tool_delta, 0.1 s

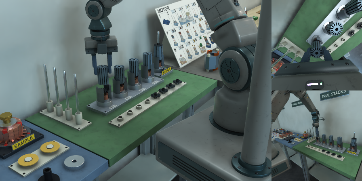R -127 478 1189, 0 100 1, 98 -1 18, 40. Camera 1407, -1 43 90, 100 1 0

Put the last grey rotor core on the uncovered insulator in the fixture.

R500500502500500500490
